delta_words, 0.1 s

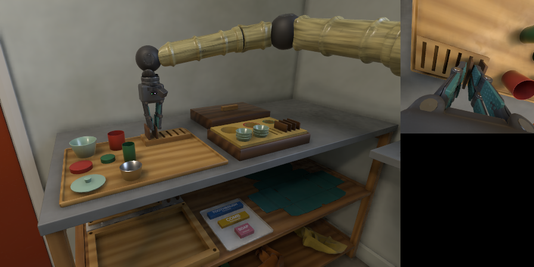R -175 274 827, 0 100 0, -89 0 -45, 16. Camera 349, 0 36 93, 100 1 0

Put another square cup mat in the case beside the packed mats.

R down 3
